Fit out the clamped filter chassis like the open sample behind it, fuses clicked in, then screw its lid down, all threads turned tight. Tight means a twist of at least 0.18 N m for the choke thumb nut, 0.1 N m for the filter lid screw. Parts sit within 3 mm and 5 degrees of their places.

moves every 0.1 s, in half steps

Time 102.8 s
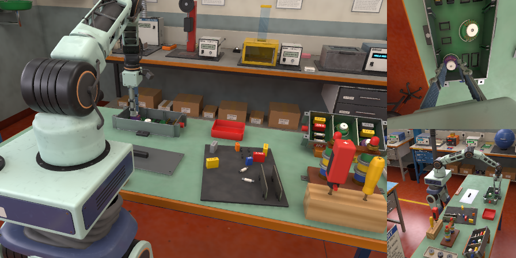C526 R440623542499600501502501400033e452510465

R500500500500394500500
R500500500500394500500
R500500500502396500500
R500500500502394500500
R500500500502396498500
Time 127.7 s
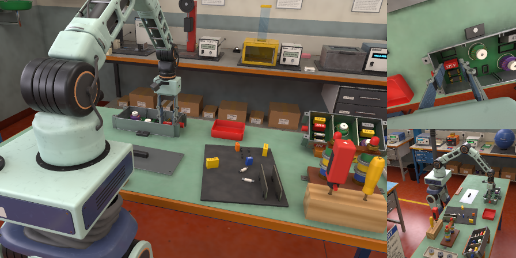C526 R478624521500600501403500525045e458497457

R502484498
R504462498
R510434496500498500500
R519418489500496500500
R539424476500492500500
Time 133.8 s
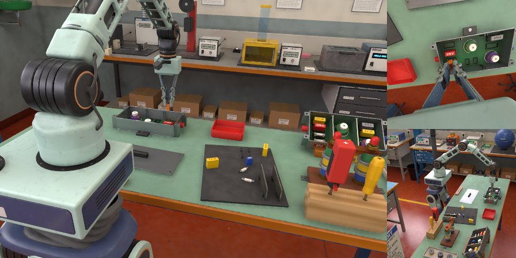C526 R476605527501600500401501516011e457490452

R413500560502512500500
R421514554502512500500
R432538545500510502500
R448556537500506502500
R467562524502504500500
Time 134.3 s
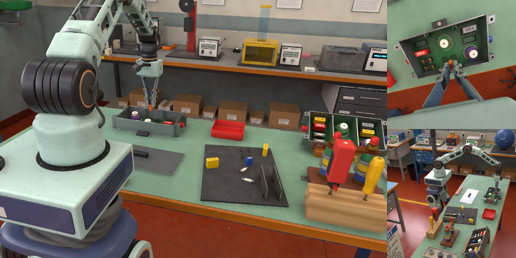C526 R459612539500600500403500524011e447501462

R483554511
R494540502
R500524500
R500510500
hold
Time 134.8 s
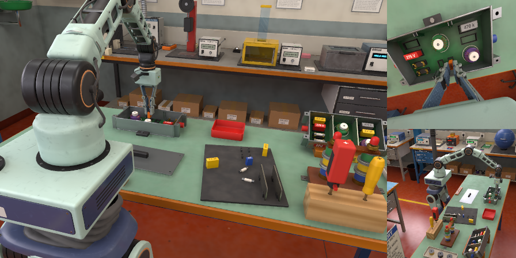C526 R456621540501600501403500525011e446506465

R500500500
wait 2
R500502500
R500508500
R500516500
R500520498
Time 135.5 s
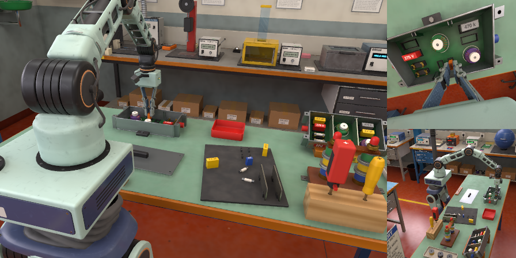C526 R456623540501600501403500525011e446507465

R500518498
R500514500
hold
hold
R500502500500500500510
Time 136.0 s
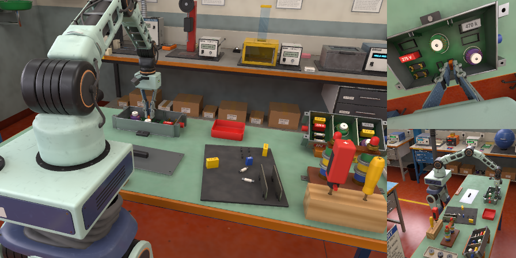C526 R456625540501600501403501525011e446509466

R500502500500500500509
hold
hold
hold
hold
R502482500
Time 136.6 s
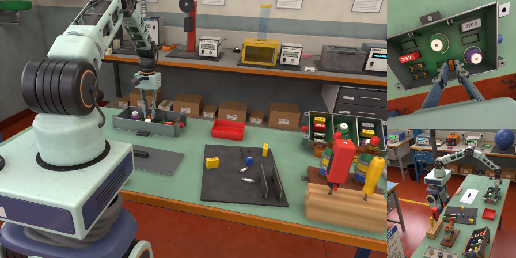C526 R456626540501600501403501525020e446509466

R504462498
R517440489500494500500
R535430480500486500534
R559436469500478500500
R578456456498470500500
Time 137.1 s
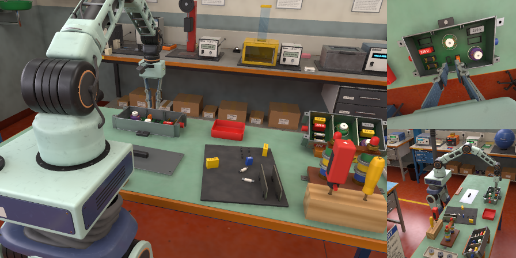C526 R464611536501600502401501515027e450498459

R590474450498466500500
R596484447498464500500
R593488445498464502500
R597488445500462500500
R598486447500462500500
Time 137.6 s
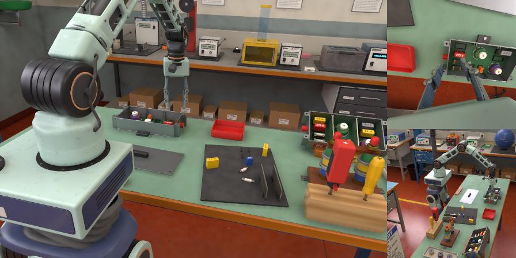C526 R489606521501600501402501482054e465490450

R597486445498462500500
R595488445498462500500
R596488447500462500500
R598486447500462500500
R598486447500462500500
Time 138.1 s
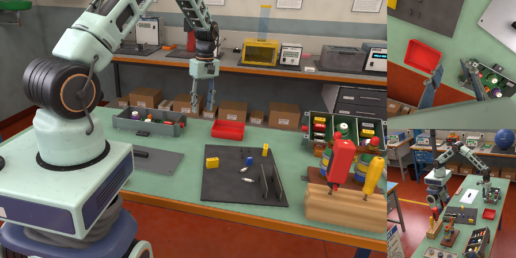C526 R513603508500600501413500451054e480488439

R595488445500464500500
R595488445500464500500
R596488447500462500500
R597488445500462500500
R599486445500462498500
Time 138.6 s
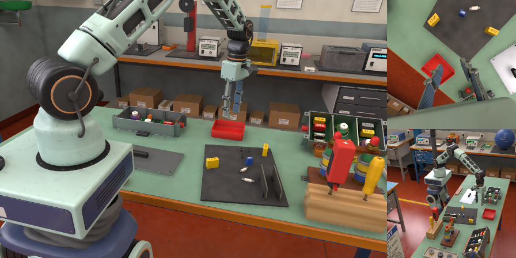C526 R542599491500600500438500422054e494490429

R596488447500462498500
R594498447500464500500
R586512454500468500500
R576536458500470498500
R555556469500478498500
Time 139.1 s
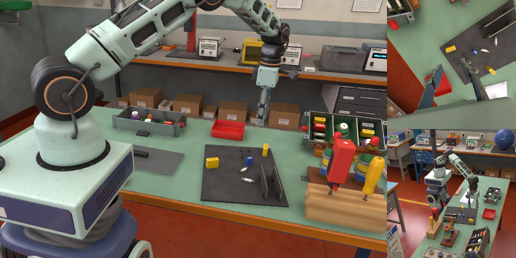C526 R566600478500600500466500406054e506499422

R535562480500486500500
R518554491500492500500
R506540498
R500524500
R500512500
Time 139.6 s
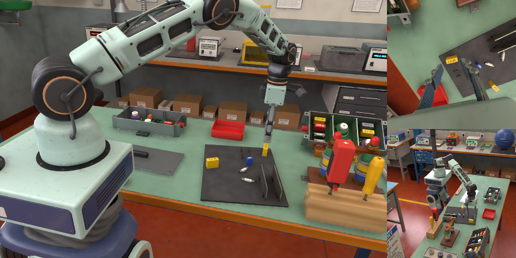C526 R571613475500600500473500404054e511508422

hold
hold
hold
R498510498500502498500
R498522498
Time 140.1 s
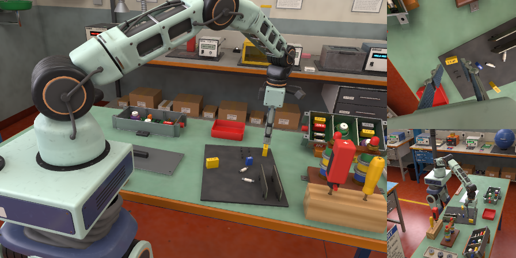C526 R571615474501600500472500404054e511508422

R498534500500502498500
R500540500
R500536500
R500524500
R500510500
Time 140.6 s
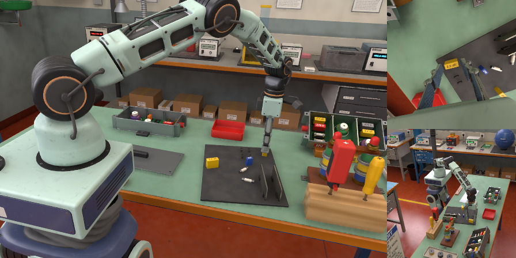C526 R571623474501600500471500404054e512512423

hold
hold
hold
R500500500502500500476
hold
R500500500500500500500
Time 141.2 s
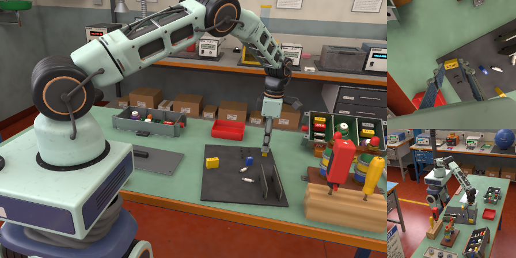C526 R571623474501600500471501404043e512511423

hold
hold
hold
hold
hold
R498484500500502500500
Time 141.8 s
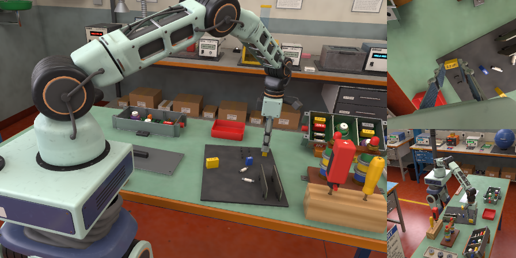C526 R570623474501600500471501404039e512511423

R492466502500504500500
R478446509500510500500
R459436516500518500500
R437444525500528500500
R419462532498538502500
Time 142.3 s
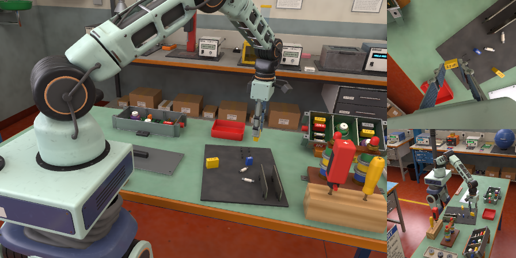C526 R560609479502600501455502411039e505499423

R408480539498542502500
R404488541500544502500
R402490539500546502500
R402490539500548502500
R402490539500546500500
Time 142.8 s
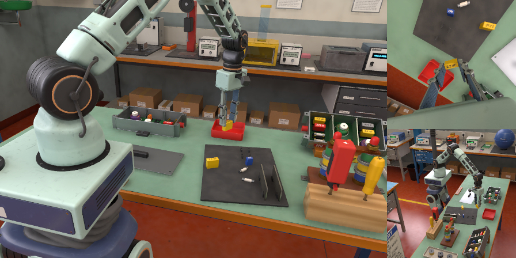C526 R534606490501600501422501438039e490488430

R402490539500546500500
R400490541500546502500
R404490541498546502500
R402490541498546502500
R400490539500546500500
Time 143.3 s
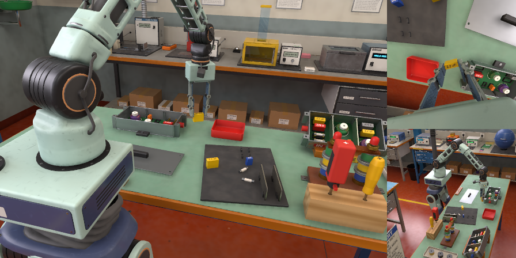C526 R507603501501600500403501476039e474482438

R404490537500546500500
R402494539500546500500
R408506539500544500500
R420520534500538500500
R433540527500532502500
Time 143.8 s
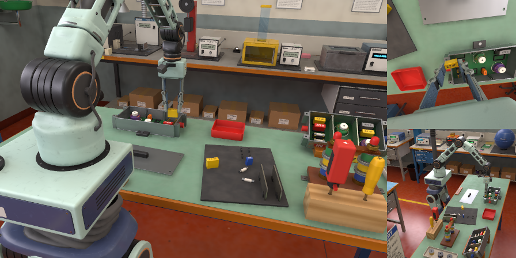C526 R482605511501600500401501515039e459482444

R449558521500524502500
R469562512502514500500
R486552507502506500500
R496536500
R500522500
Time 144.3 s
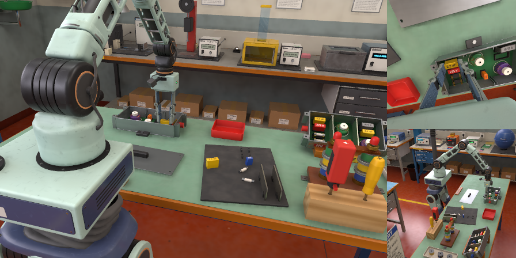C526 R476618513501600500403500525039e456489452

R500510500
R500502500
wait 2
R500502500500502500500
R500508500
R500516500
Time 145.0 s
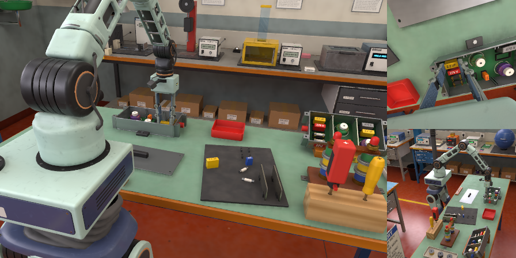C526 R476620513500600500403500525039e456490453

R500522500
R500520500
R500514500
hold
hold
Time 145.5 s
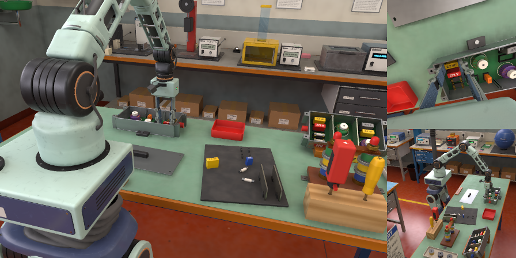C526 R476624513501600500403500525039e457492454

R500504500500500500510
R500504500500500500507
hold
hold
R502500498
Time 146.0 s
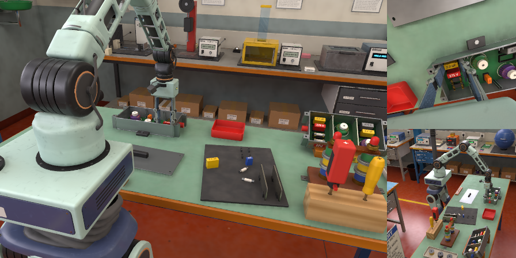C526 R476624514501600500403500525046e457492454

hold
hold
R502484498
R502462498
R506436494500498500500
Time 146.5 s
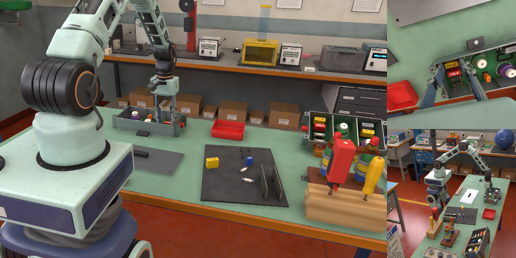C526 R477620513501600500403500525046e457490452

R513420485500496500500
R526422465500490500500
R539436444500486500508
R553458427500484500500
R558478417498480500500
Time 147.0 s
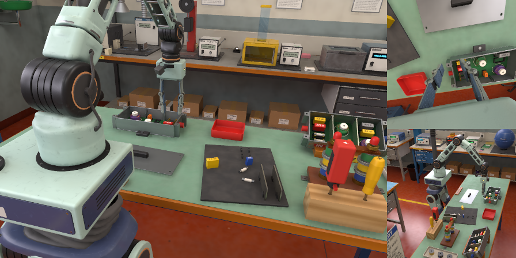C526 R485603501501600501401501516054e459476439

R562486413498478500500
R564486415498480500500
R566486411500480500500
R564488411500480500500
R564488411498480500500
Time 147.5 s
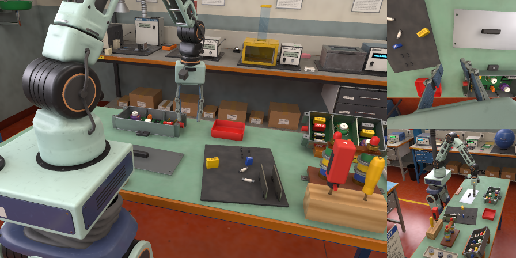C526 R502599477501600501400501496054e466469424

R564488413498480500500
R560498419500480500500
R556514421500480500500
R547536434498484500500
R536554450498488498500
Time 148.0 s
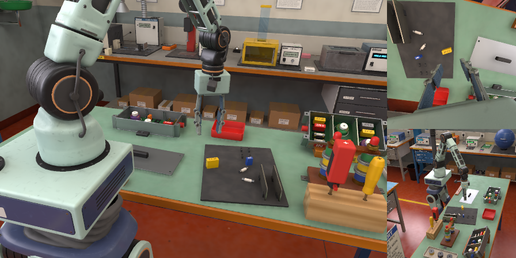C526 R517600457500600501402501480054e474467414

R523560469
R511554483500496500500
R504538496500498500500
R500524500
R498510500
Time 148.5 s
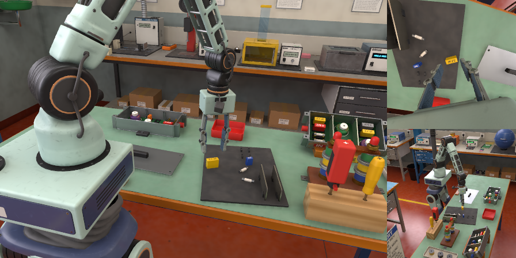C526 R521614451500600501403501475054e481473417

hold
hold
hold
R502510502
R502522502
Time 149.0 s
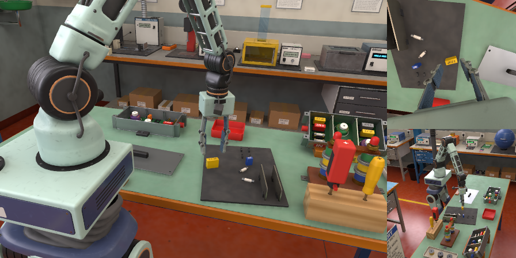C526 R521616451501600501403501475054e482473417

R502534502500502500500
R502540502
R500534502
R500522500
R500510498
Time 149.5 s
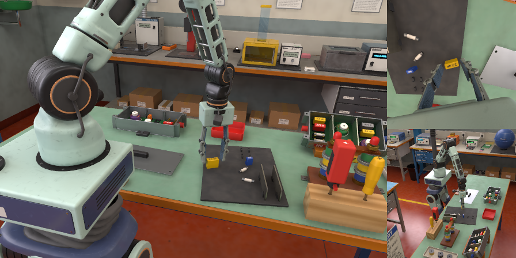C526 R521624452501600501403501476054e486478421

hold
hold
R500498500498500500476
hold
hold
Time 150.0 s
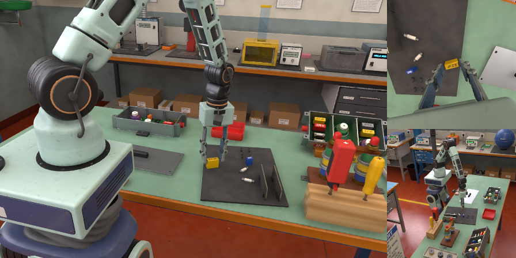C526 R521623451501600500403500476047e486479422

hold
hold
hold
hold
hold
R498486502502498500500
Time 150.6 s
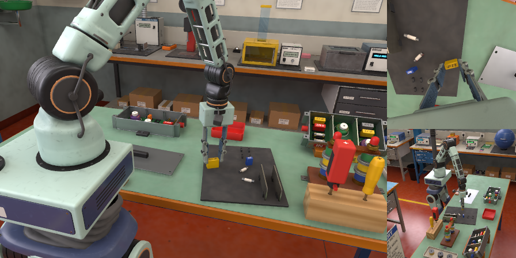C526 R521623451501600500403500476039e486479422

R494466506502494500500
R481446517500484500500
R466434532498470500500
R448446549498454500500
R435464559500442500500
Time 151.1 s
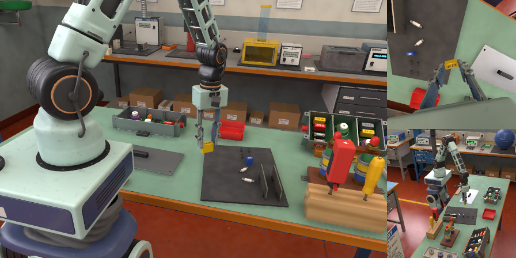C526 R514610458501600500411501455039e478471418

R427480568500434502500
R423490572500432502500
R422494574500430502500
R420494574500428502500
R422492574502430502500
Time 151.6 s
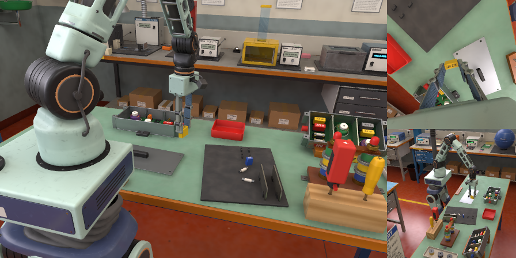C526 R496607475500600500450500414039e472471423

R421492572502430502500
R422492574502430500500
R424492574502430500500e484516537
R421492572500430502500
R421494572500430502500
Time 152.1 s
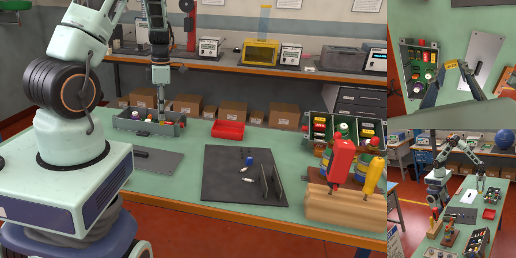C526 R474605496500600500514500401039e469476433

R422494574502430500500
R421492572502430500500
R421492572502430502500
R422494574502430502500
R425504570502434500500
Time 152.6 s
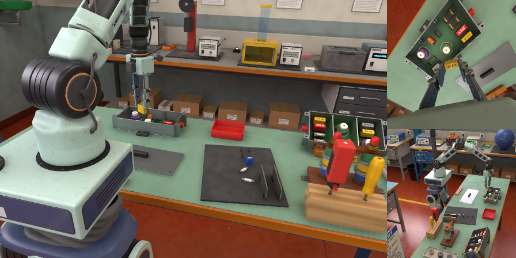C526 R451603517500600500577500436039e466485445

R431516565502438500500
R445538553502450500500
R458556540502462502500
R473560523502476502500
R489552511502488500500
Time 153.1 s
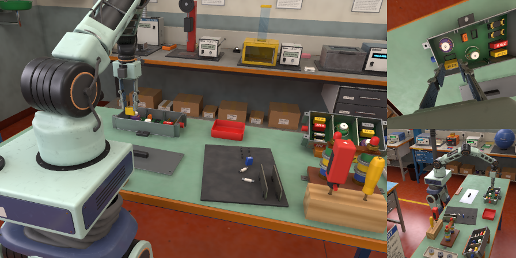C526 R437614530500600500596500473039e462500458

R496536504
R500524500
hold
hold
hold
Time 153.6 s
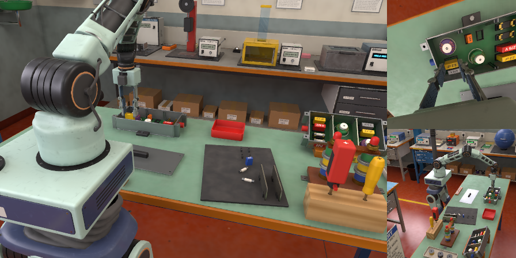C526 R437619531500600501597500475039e461503460

R500500500
hold
R500504500
R500508502
R500516502
R500522500
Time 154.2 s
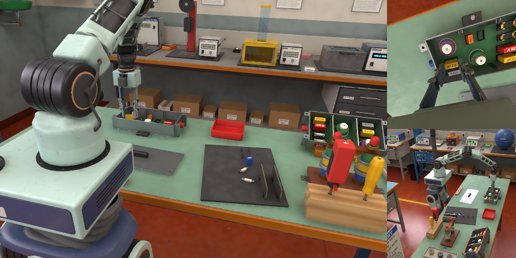C526 R437622531500600500597500475039e461505461

R500520500
R500514500
hold
hold
R500504500500500502510
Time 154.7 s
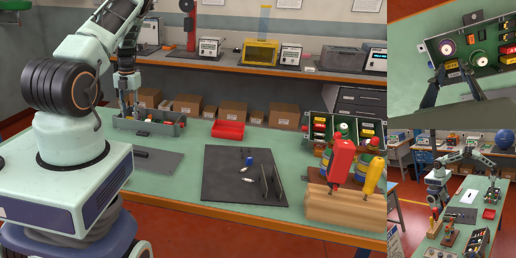C526 R437624531501600501597500475039e461506461

R500504500500500502507
hold
hold
hold
hold
R498484500
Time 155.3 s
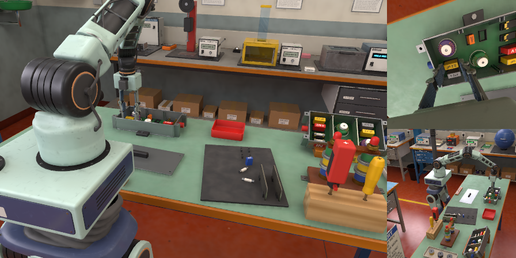C526 R437624531500600501597500475046e462506461

R500464498
R508436494500502500500
R521420489500506498500
R543422476500510498500
R560440461500516500480
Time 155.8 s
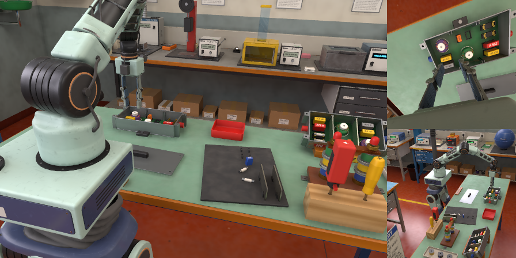C526 R443606527501600501595500469046e464495454

R580464450498520502500
R585484446498524502500
R591494443498524500500
R593494439498524498500
R593494439498524500500
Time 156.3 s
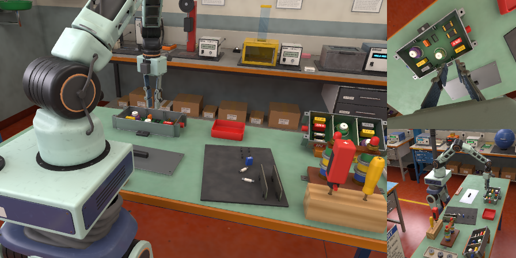C526 R467602511500600501586500449026e474484440

R591496441498526500500
R593496441498526500500
R593494439500526498500
R591494441500524500500
R593494441498524500500
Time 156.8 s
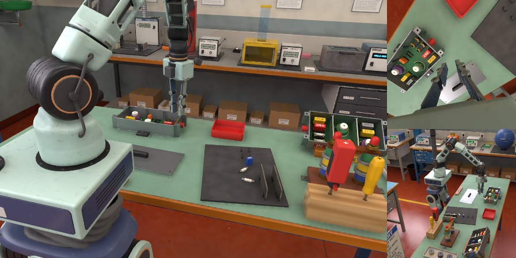C526 R492601495500600501572501430026e482478426

R593496441498524500500
R593494441498524498500
R593494439500526498500
R593494439500526500500
R593496441500524500500
